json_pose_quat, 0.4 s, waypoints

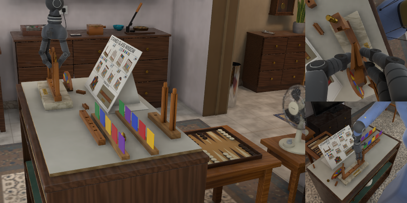R 561 -84 194, -5 0 -100, -87 49 4, 7, tips 0 -17 177, 15 16 178, -15 8 177. Base. Camera 349 -1748 610, 36 87 -34, 93 -37 4
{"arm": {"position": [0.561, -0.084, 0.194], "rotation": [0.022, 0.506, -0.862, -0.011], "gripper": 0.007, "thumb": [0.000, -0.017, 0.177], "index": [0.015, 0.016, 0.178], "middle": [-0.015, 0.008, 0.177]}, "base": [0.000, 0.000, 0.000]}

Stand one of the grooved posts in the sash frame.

{"arm": {"position": [0.562, -0.084, 0.186], "rotation": [0.019, 0.506, -0.862, -0.017], "gripper": 0.000, "thumb": [0.000, -0.014, 0.176], "index": [0.015, 0.012, 0.177]}}
